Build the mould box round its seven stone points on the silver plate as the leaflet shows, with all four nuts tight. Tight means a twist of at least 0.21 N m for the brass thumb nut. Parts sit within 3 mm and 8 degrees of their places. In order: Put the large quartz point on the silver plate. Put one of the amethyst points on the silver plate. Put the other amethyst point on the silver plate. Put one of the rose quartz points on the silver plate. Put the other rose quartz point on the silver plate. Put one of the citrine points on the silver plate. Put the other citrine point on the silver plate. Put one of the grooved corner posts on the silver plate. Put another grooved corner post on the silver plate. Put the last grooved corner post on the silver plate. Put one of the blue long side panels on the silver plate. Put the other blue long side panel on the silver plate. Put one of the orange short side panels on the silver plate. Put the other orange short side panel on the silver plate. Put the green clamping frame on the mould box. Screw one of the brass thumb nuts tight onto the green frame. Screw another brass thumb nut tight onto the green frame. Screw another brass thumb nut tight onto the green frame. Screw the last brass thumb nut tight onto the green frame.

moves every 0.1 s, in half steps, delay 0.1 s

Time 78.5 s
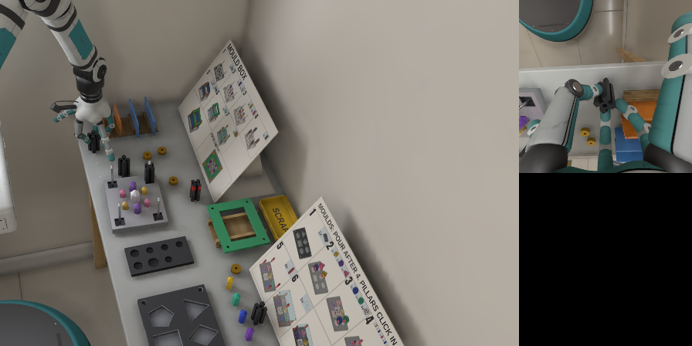C547 R428820569500600500559500581028t500479647i613463629m513518647r487517647l388463629e408669520

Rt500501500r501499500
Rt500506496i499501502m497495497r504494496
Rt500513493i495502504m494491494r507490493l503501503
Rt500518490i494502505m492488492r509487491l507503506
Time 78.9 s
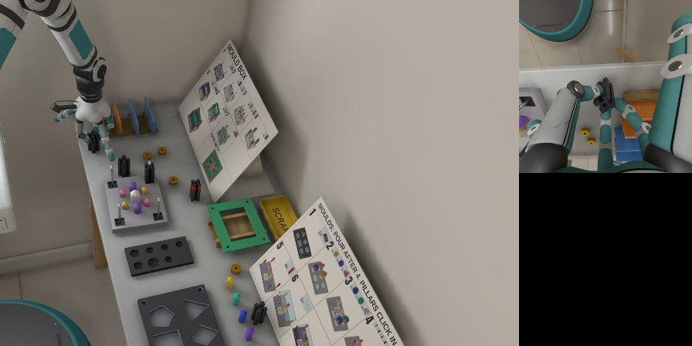C547 R428820569500600500559500581024t500480647i612464630m512516647r489516647l388463629e408669520

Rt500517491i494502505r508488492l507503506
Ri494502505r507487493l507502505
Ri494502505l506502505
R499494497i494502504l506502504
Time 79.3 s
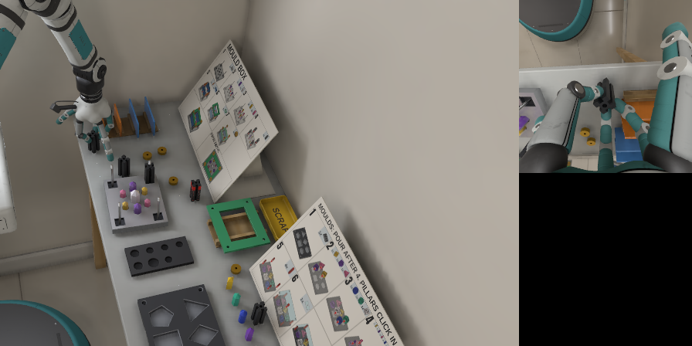C547 R428820569500600500559500581022t500481646i605466636m511515646r490515646l396466636e408669520

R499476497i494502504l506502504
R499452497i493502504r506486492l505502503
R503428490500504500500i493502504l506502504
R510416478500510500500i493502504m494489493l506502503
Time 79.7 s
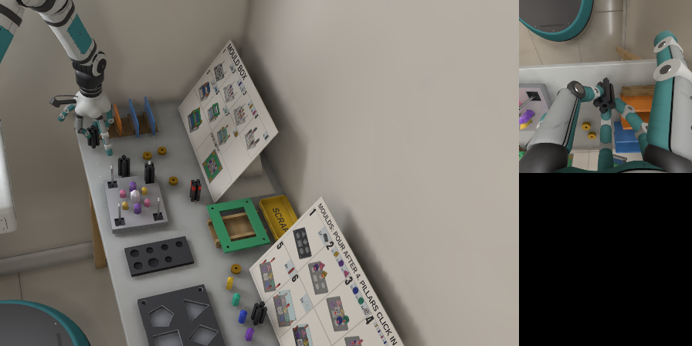C547 R428810569500600500560500580022t500481646i596469641m510516646r490515647l403468641e406663515

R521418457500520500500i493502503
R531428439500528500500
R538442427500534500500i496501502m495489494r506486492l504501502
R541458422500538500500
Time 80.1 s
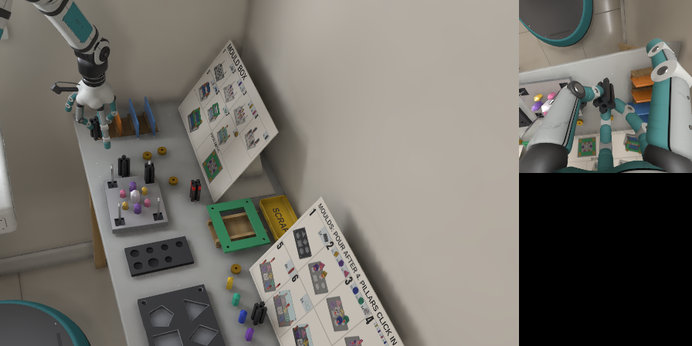C547 R433796559500600501572500570021t500481646i590471644m510515646r490515647l408470644e406654505

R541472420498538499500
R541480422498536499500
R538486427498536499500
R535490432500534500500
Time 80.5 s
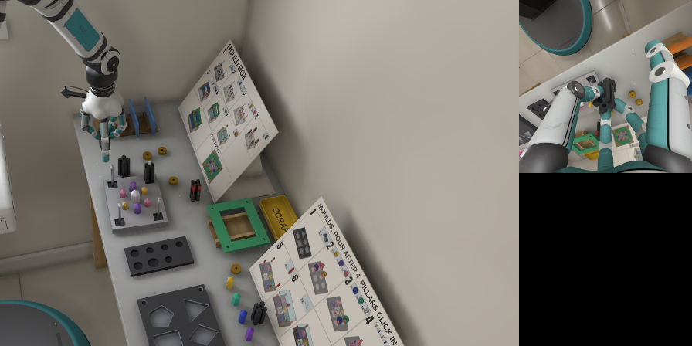C547 R442791542500600500589500546021t500481646i589471645m510515646r490515647l411471645e407647493

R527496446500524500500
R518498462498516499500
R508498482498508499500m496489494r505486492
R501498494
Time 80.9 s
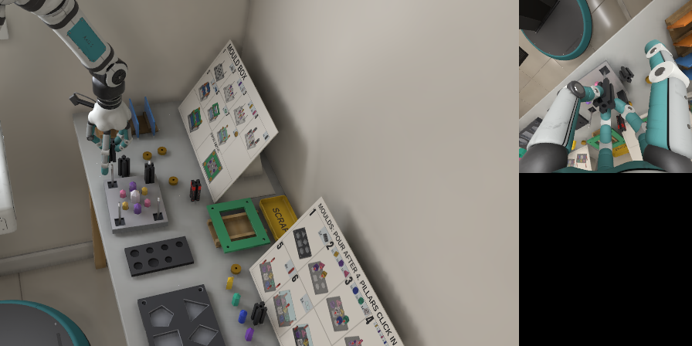C547 R448790532500600500595500531021t500481646i589471645m510515646r490515647l411471645e409645487

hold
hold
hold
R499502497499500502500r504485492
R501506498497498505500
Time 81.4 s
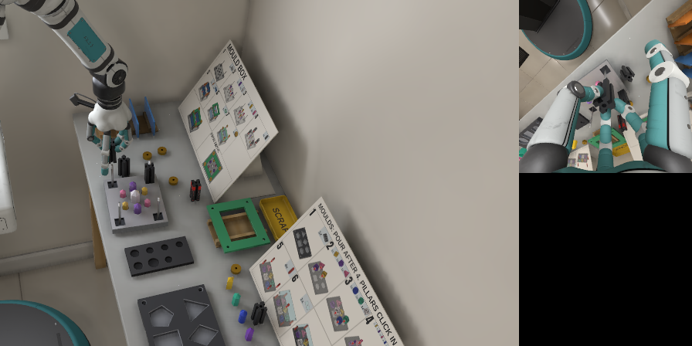C547 R448790532500600500595500531021t500481647i589471645m511515646r490515646l411471645e409645487

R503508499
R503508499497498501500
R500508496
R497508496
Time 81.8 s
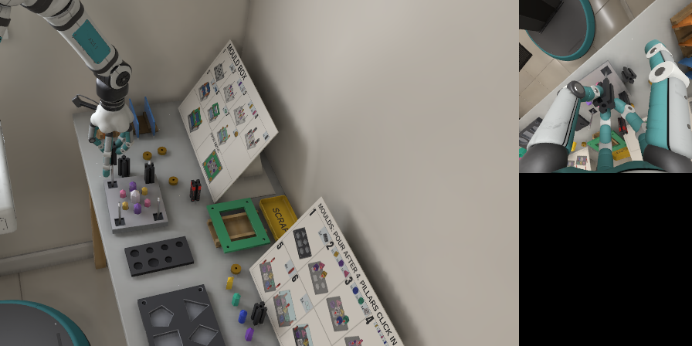C547 R448793532498600497595503532021t500481647i589471645m511515646r489514646l411471645e411647489

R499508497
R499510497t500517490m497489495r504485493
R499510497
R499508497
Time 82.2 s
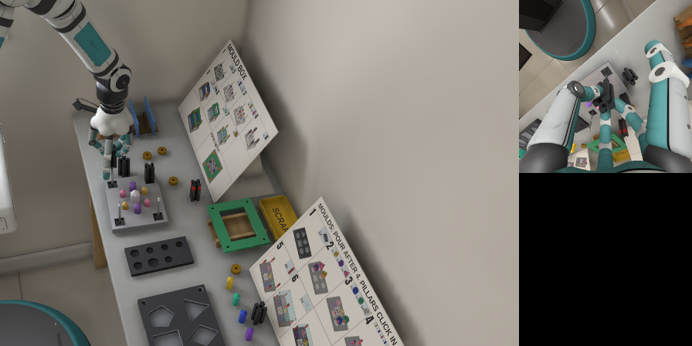C547 R448795532498600497595503532021t500481647i589471645m511515646r489515647l411471645e412648490

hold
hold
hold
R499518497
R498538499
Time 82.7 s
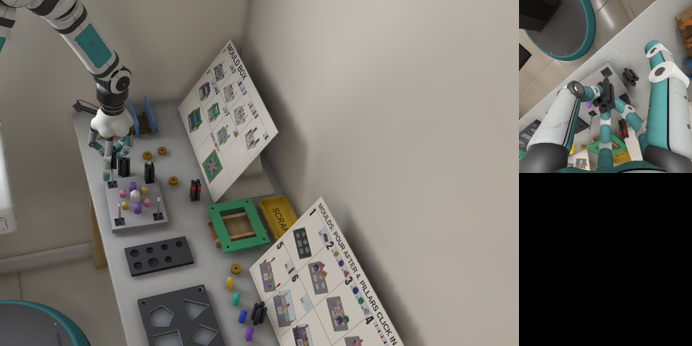C547 R448796532498600497595503532021t500481647i589471645m511515646r489515647l411471645e413648491

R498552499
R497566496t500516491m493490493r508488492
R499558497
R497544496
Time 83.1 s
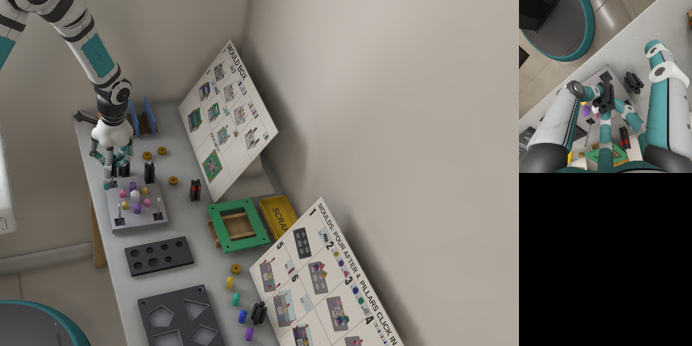C547 R448808532498600497595503532021t500481646i589471645m510515645r490515647l411471645e420656499

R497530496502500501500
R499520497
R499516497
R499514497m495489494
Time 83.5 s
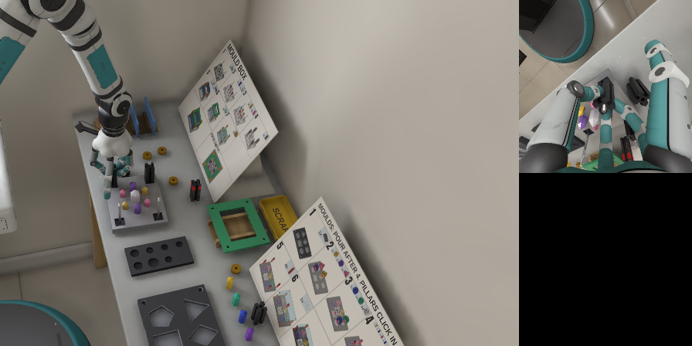C547 R448815532497600498595503532021t500481646i589471645m509515645r491515646l411471645e422660502

hold
hold
hold
hold
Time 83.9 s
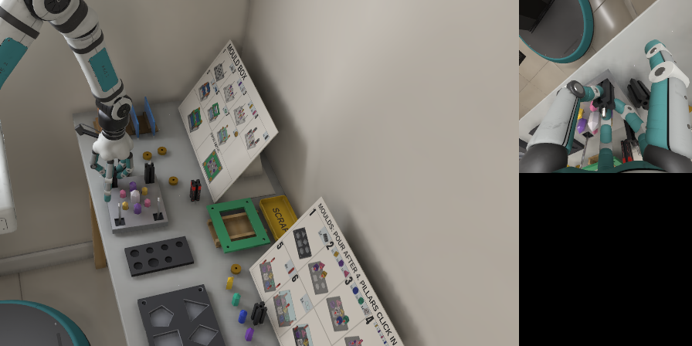C547 R448817532497600498595503532021t500480646i589471645m510515646r490515646l411471645e423661502

Rt500512494m496491496r504490495
Rt500504498m499497498r502497498
Rt500499500m500501500r500501500
hold
Rt500499500m501500500r499500500
Rm501500500r499500500
Rt500497499m502502499r498502499
Rt500493499i508497496m505506500r494507499l492497496
Rt500492500i515495491m507507501r493507500l487496492
